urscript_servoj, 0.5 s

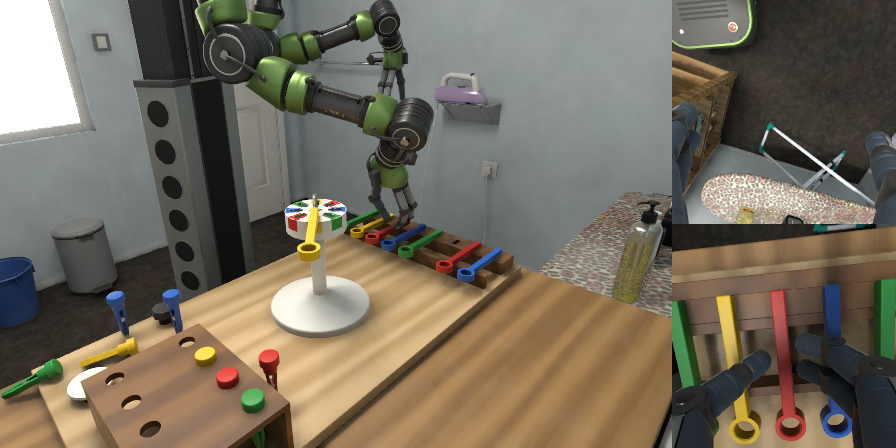R joints -7 10 65 30 -104 27, 454 -96 75, 9 19 -98, 91 -42 0, 19, tips 0 -19 145, 12 17 147, -12 17 147. L joints 21 -19 126 -33 -85 -125, 330 382 260, 0 0 -100, 17 99 0, 126, tips 0 75 145, 12 -74 147, -12 -74 147. Torso joints 842. Base. Camera 655 -944 449, -34 85 -41, 93 36 -3
servoj([-0.1241, 0.1669, 1.1385, 0.5160, -1.8187, 0.4776]) # right
rq_move(217) # right
set_thumb([0.000, -0.019, 0.145]) # right
set_index([0.012, 0.017, 0.147]) # right
set_middle([-0.012, 0.017, 0.147]) # right
servoj([0.3726, -0.3278, 2.2054, -0.5828, -1.4848, -2.1773]) # left
rq_move(0) # left
set_thumb([0.000, 0.075, 0.145]) # left
set_index([0.012, -0.074, 0.147]) # left
set_middle([-0.012, -0.074, 0.147]) # left
set_torso([0.842])
set_base([0.000, 0.000, 0.0000])

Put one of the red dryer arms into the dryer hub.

servoj([-0.1247, 0.1865, 1.0620, 0.5096, -1.7686, 0.4487]) # right
rq_move(216) # right
set_base([0.000, 0.000, 0.0001])
